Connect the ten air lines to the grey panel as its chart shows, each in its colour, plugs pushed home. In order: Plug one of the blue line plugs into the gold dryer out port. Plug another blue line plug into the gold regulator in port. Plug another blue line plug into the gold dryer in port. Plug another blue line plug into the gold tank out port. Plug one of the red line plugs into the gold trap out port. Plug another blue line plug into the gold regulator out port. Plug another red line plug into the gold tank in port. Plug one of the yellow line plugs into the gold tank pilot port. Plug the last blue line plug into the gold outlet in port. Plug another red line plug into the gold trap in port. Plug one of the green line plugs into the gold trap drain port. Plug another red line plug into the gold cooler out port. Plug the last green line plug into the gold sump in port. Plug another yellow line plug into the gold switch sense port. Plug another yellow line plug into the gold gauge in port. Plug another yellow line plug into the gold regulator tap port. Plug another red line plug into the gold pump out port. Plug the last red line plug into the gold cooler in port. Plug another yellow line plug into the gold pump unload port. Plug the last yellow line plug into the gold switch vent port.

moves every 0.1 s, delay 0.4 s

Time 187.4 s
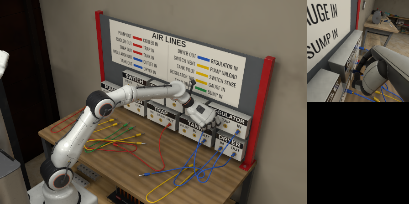C532 R578759610528589535576501435000t525551655i527578657m509564589r486561579l469559572e446688548

R506500510
R503500507
R502500506
hold
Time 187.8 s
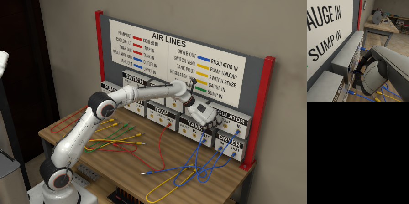C532 R579759612529589535576501435000t523551654i527579657m509564589r486561579l469559572e448690549

hold
R501499503t502510496i501489495
R500499501t501500500i500499500
R499499500t500499500i500501500
Rt501498500i501502500
Rt500498500i500502500
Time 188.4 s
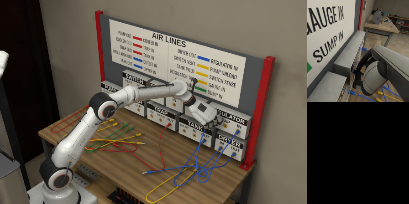C532 R580759613529589535576501435000t522551654i527579657m509564589r486561579l469559572e449691550

Rt500497500i500502500
Rt501493500i499509499m500499506r500498505l501498505
Rt502495500i499510499m500499508l500498504
Rt502498500i499506499m500499508r500497510l501497508
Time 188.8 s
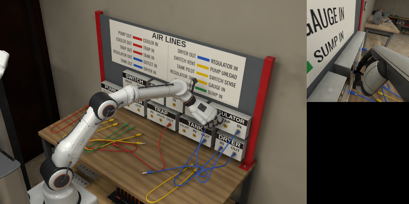C532 R580759613529589535577501436001t522550654i526580658m509564589r486561579l469559572e449691550

R498497498i499501500m500500509r500499506l501499505
R492492493t501495500i499504500m500499508r500500505
R482488488499500501500t500492501i499507500r500500503l500500502
R466488487498499502500t500493500i499506500r500500503l500500502
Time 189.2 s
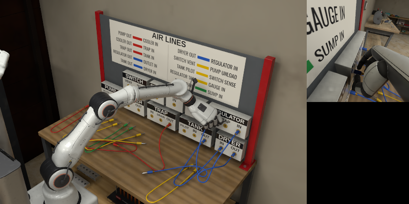C532 R580759614528589535577501436009t522544654i526587657m509563592r486560582l469558574e449691550

R452493490497497504500m500500501r500500503l500500502
R446500495497495504500r500499502l501500502
R445506499496493504500l501500502
R446511503495489503500r500499501
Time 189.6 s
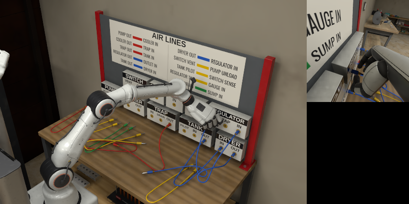C532 R577757611528589535577501436017t524539655i524594657m509562604r486558590l469556581e445687548

R446513505495485501500l500499501
R447515506495482499500
R449515506496481498500
R450516507497481499500
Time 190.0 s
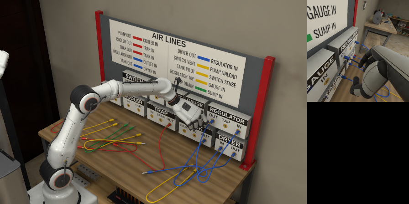C532 R555756608522592533581501441022t524536654i524597657m509561605r486557593l470556583e431676541

R451516507498481499500
R453516507500481499500
R453517507500480499500
R455517506500480499500
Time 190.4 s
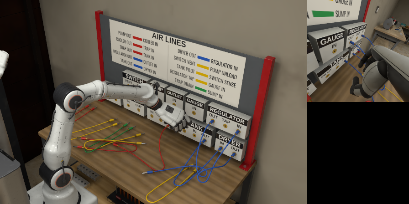C532 R532762610517594531593495463022t524536654i524597657m509562605r486557594l469555584e417670533

R456517507501481500500
R456517507502481500500
R457517508502481500500
R457518508502480501500
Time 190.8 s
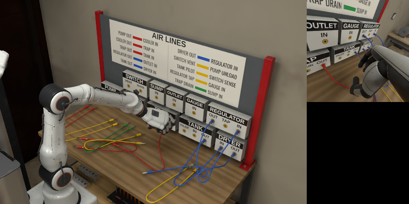C532 R514769613512594533599492487022t524536654i524597657m509562605r486557594l469555584e407667524

R459519508503480502500
R460520508503481503500
R460520509503481504500
R461521509503480505500
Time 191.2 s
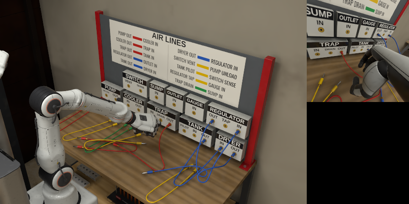C532 R494776616504593536598490516022t524536654i524597657m509562605r486557594l469555584e400666518

R463521508503481505500
R465521507503481506500
R467520507503481507500
R471520507503482509500
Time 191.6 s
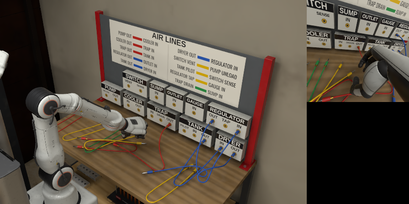C532 R476783620492592538590490543022t524536654i524597657m509562605r486557594l469555584e399666516

R476521506503484509500
R483520505502487508500
R491516503501492507500
R497510501501496504500
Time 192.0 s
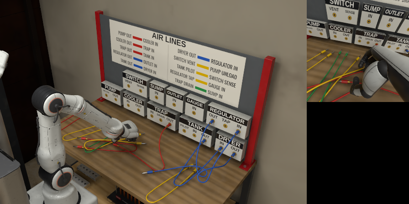C532 R456793624472589536572495569022t524536654i524597657m509562605r486557594l469555584e403666521

hold
R500499500
hold
R500500500t500503500i500497500
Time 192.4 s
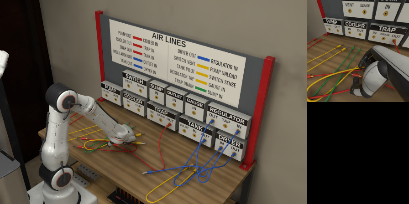C532 R448800626458585531559500581022t524536654i524597657m509562605r486557594l469555584e414669531

R502507504t500505500i500495500
R504514508500501500500t500505500
R503518507i501495500
R501516502t500502500i501495500
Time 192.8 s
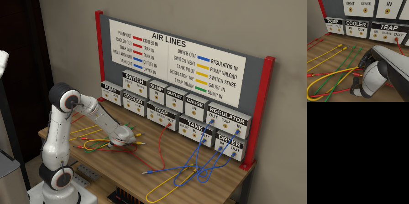C532 R447802626455584531557501582022t524536654i524597657m509562605r486557594l469555584e415669532

R501514500i501495500
R501512499t500502500i500495500
R500508499t500503500i500495500
Rt500504500i499501501
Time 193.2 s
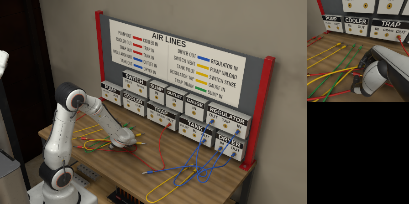C532 R448808629455584531558501582014t524541654i525591657m509561605r486557594l469555584e419671537

Rt500504500
Rt500504500
Rt500504500
R498505497t500504500
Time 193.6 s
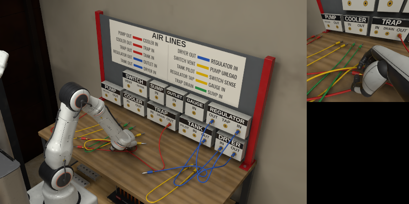C532 R449811629456584532558499582008t524544654i526585656m509562605r486557594l469555584e423673540

Rt500500499i499500501
Rt501502499i500497500m500500498r500500498l501501498
Rt500502499m500500496r500501496l501501497
Rt500503499i500496500m500500496r500500496l501501497
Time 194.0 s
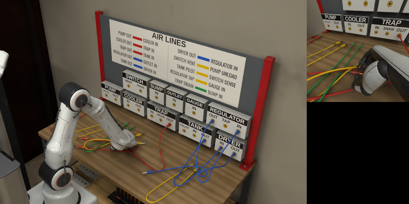C532 R449811629456584532558499582005t524548655i526586655m509562605r486557594l469555584e422673540

Rt500503499i500496499m500500496r500500496l500501497
Rt500503499i500495499m500500496r500501496l500501497
Rt500503499i500495499
Rt500503499i500495499m500501497r500501497l500500498
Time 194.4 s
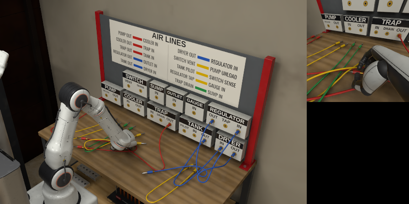C532 R449811629456584532558499581002t525551654i526586655m509562602r486558591l470556582e422673540

Rt501504498i501494499
Rt501505498m500501498l500500498
Rt501506498i501493498m500500498r499501498
Ri500492498m500500498
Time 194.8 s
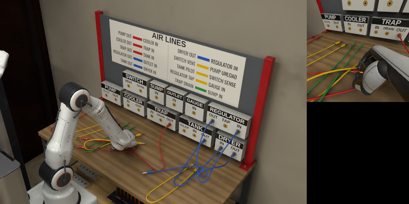C532 R449811629456584532558499581000t525553653i526584654m509562598r486558587l470557579e422673540

R497500497t500507497m500500498l501501499
R497491497t500508497i501490497r500501498l501501499
R498482498t501509496i502489496m500500498l501501498
R499476499t501511495i502489495
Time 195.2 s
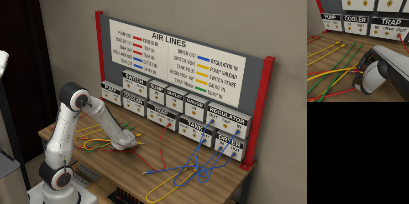C532 R449811629456584532558499581000t525553653i526584655m509563595r486559584l469557577e422673540

R500481499t501512494i502488494r500501498l500500499
R500491499t501513494m500501499l500500499
Ri502487494m500501498
hold
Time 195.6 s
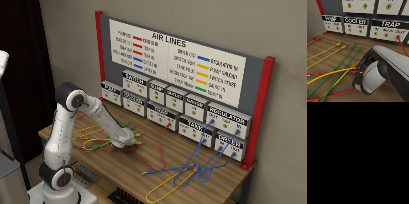C532 R448807629455584532558500581000t525553654i526582656m509563593r486560583l469558575e419671537

Rt501514493i503486493m500500498r500501498l500501499
hold
R502499498
R508497494
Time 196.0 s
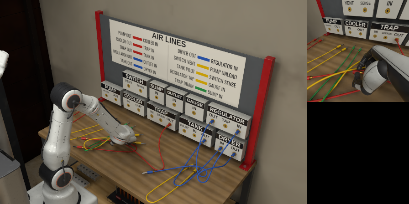C532 R448802628455584531558501581000t525553654i526582656m509564591r486560581l469558574e416670533

R513496490
R516496488
R515497489
R508498493
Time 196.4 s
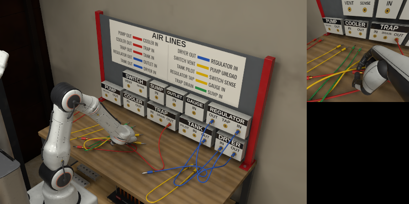C532 R449802628455584531558501581000t525553655i526582657m509564589r486561580l469559573e416670533

hold
hold
hold
hold
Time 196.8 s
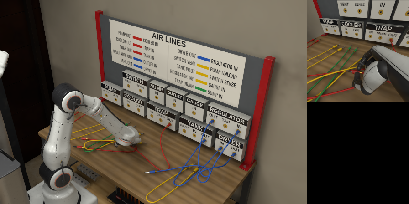C532 R455801624455584532558500581000t525553655i526582657m509564589r486561580l469559573e418670532

hold
hold
hold
R501498499
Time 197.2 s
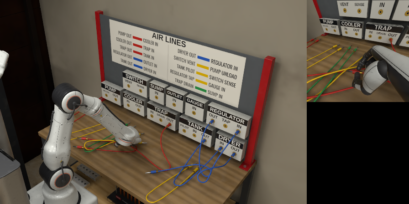C532 R455801624455584531558501581000t525553655i526582657m509564589r486561580l469559573e418670532

R502491499501500499500
R504483499502501497500
R511474498503505495500
R521468499503510494500
R534472499501515496500
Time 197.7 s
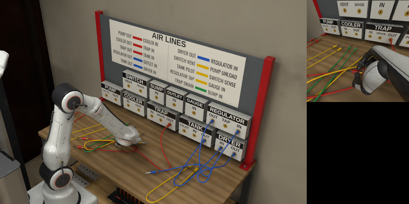C532 R455801623455584531558501581000t525553655i526582657m509564589r486561580l469559573e418670532

R543482500499520498500
R547490499498523499500
R547495498497524500500
R547498496496526501500
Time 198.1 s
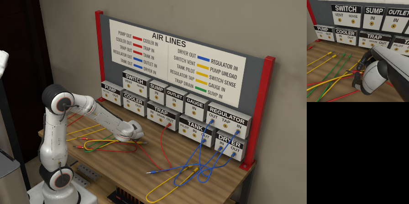C532 R463789624465585539567493574000t525553655i526582657m509564589r486561580l469559573e410667525

R544500495496526501500
R542500494497526501500
R541501492497526501500
R540502490497526501500
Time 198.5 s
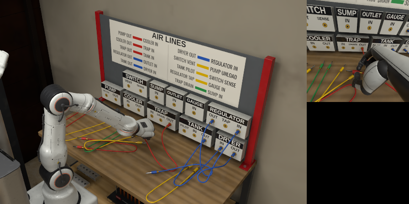C532 R485785624480587546588496548000t525553655i526582657m509564589r486561580l469559573e409667524

R540502489497526501500
R539502489498526501500
R539504488498526500500
R540507488498526500500
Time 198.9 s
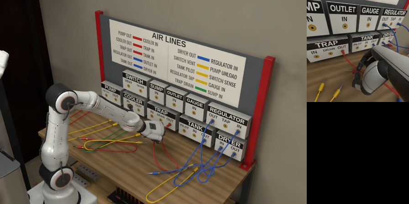C532 R504787621495588547599500511000t525553655i526582657m509564589r486561580l469559573e413668528

R541508489499526499500
R544510492499526499500
R545511496500525498500
R541513506501520498500
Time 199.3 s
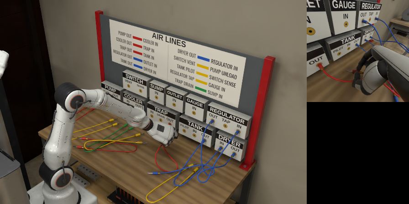C532 R522789615510589544596502473000t525553655i526582657m509564589r486561580l469559573e419671535

R534512516501515497500t502515493
R524509520501509497500
R513505517
R505502509
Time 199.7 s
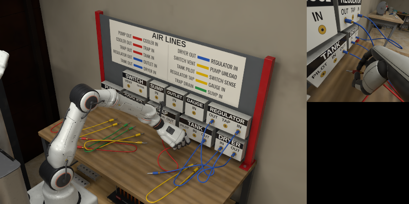C532 R542793612526589537580502440000t525553655i526582657m509564589r486561580l469559573e431678545

hold
hold
R499499500500500499500
R500499500
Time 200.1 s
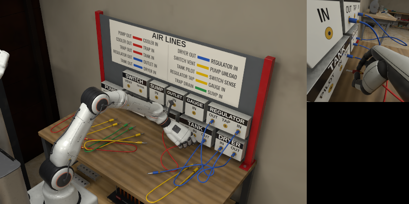C532 R551797620531588535573501432000t526553655i526582657m509564589r486561580l469559573e440687555

hold
hold
hold
hold
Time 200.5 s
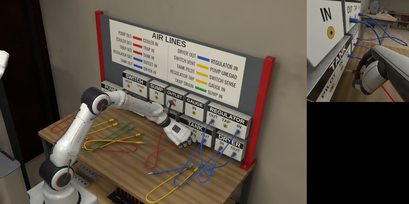C532 R551797620532588535573500432000t526553655i526582657m509564589r486561580l469559573e440688556

R501498501502500499500
R502496503503501498500
R503496504503501497500
R503497505504501496500
R503499505
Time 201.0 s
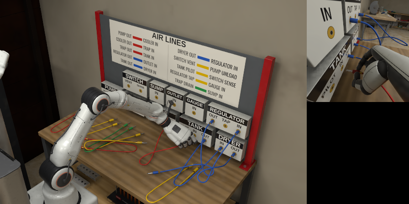C532 R552797620532588535573500432000t526553655i526582657m509564589r486561580l469559573e440688556

R503499504
hold
R501498501
hold
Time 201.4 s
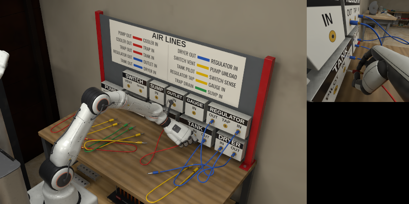C532 R553796622536585538572501431000t526553655i526582657m509564589r486561580l469559573e440688556

hold
hold
R498498498
R496498495
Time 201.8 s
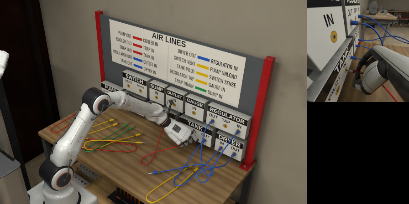C532 R554796623537584539572501431000t525553655i526582657m509564589r486561580l469559573e441689557

R496500495503499497500
R497501497506498494500
R498501499505499495500
R500499501
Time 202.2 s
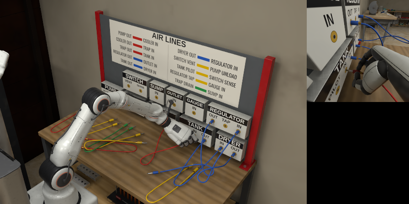C532 R554796623537584540572501431000t525553655i526582657m509564589r486561580l469559573e440689556

R502499503
R504499504
hold
hold
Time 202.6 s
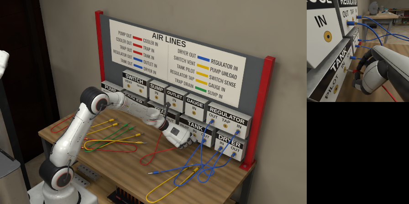C532 R553796622541579545573500432000t525553655i527582657m509564589r486561580l469559573e439687555

hold
hold
hold
hold
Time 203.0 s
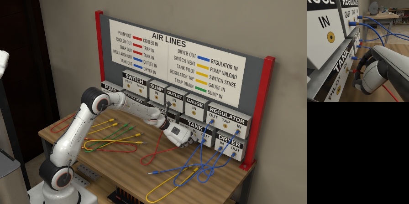C532 R554796624542579545573500432000t525553655i527582657m509564589r486561580l469559573e440688556

hold
R501499501
R503499503t503515492
R504500505
R504500504
R503501502
R503501502
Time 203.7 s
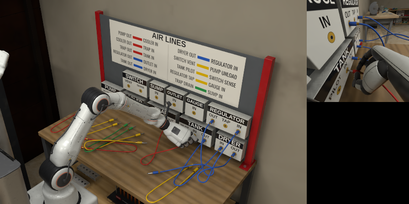C532 R555796625542579545573500432000t525553655i527582657m509564589r486561580l469559573e440688556

hold
hold
hold
Rt505518490i503483490
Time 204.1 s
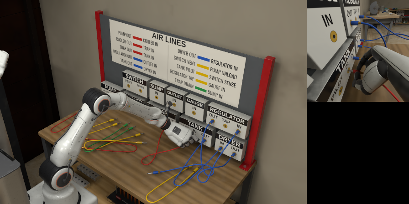C532 R556797626542579545573500432000t525553654i526582657m509564589r486561580l469559573e441690557

Rt505519490i503482490
R503498504
R504496506i501482489
R505497508
R506499508
R505499506
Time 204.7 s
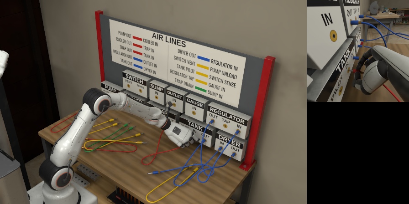C532 R556797626542579545573500432000t525553654i528582657m509564589r486561580l469559573e441690557

R506498508
R507499509
R508500510
hold
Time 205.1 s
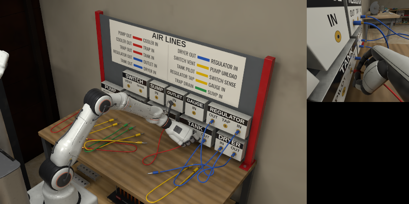C532 R557796628542579545573500432000t524553654i527582657m509564589r486561580l469559573e442691558

R503500504
hold
hold
R501500501t503510495i501491495
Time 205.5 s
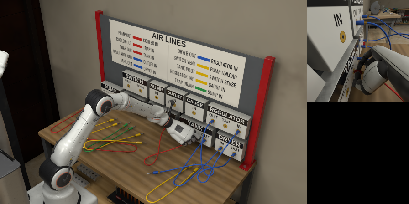C532 R559796630542579545573500432000t524553654i527582656m509564589r486561580l469559573e443693560

R500499499t499500500i500499500
Rt500499500i500501500
Rt500498500i500502500
Rt500498500i500503500
Rt500497500i500503500
